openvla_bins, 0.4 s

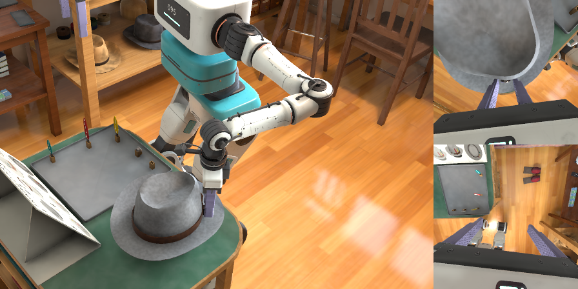R -446 -381 1614, -7 75 66, -56 -58 60, 128. L -22 169 1417, -7 75 66, -2 -66 75, 39. Base. Camera 1164, 7 -75 -66

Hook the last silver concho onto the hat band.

128 128 128 128 128 128 255 135 93 128 128 124 125 77 128 128 128
